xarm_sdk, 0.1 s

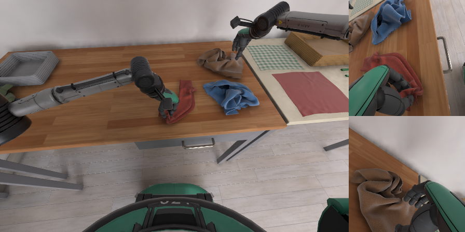R 730 -299 919, 8 -1 -100, 99 -8 9, 50, tips 15 15 125, 21 79 125, 4 79 125, -13 80 122, -28 82 110. L 419 35 841, -15 23 -96, -54 79 28, 0, tips 16 -41 123, 21 -58 126, 5 -55 124, -13 -52 122, -28 -55 109. Base. Head 0 49. Camera 137 0 1267, 55 0 -84, 0 -100 0
right.set_servo_cartesian([729.7, -298.9, 919.1, 175.1, 0.3, 85.6])
right.set_gripper_position(440)
right.move_thumb(14.8, 14.6, 124.6)
right.move_index(21.2, 79.3, 125.4)
right.move_middle(4.1, 79.3, 125.2)
right.move_ring(-12.8, 79.8, 122.0)
right.move_little(-27.7, 81.5, 109.6)
left.set_servo_cartesian([419.4, 34.9, 840.7, 163.9, 0.2, -145.6])
left.set_gripper_position(2)
left.move_thumb(16.1, -41.3, 122.5)
left.move_index(20.9, -57.6, 125.5)
left.move_middle(4.6, -55.4, 124.1)
left.move_ring(-12.6, -52.2, 121.8)
left.move_little(-28.0, -54.6, 109.1)
base.move(0.0, 0.0, 0.0)
head.move(0.0, 48.7)

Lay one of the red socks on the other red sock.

right.set_servo_cartesian([729.8, -299.0, 919.0, 175.1, 0.3, 85.6])
right.set_gripper_position(442)
right.move_thumb(14.9, 14.3, 124.6)
right.move_index(21.2, 79.5, 125.4)
right.move_ring(-12.8, 80.0, 122.0)
right.move_little(-27.6, 81.1, 109.5)
left.set_servo_cartesian([421.7, 31.3, 844.1, 156.7, 0.3, -145.7])
left.set_gripper_position(0)
left.move_thumb(17.2, -52.7, 118.1)
left.move_index(20.5, -48.7, 122.2)
left.move_middle(4.3, -53.4, 123.1)
left.move_ring(-12.6, -52.6, 121.8)
left.move_little(-28.0, -53.6, 109.1)
base.move(0.0, -0.1, 0.0)
head.move(-0.2, 48.6)
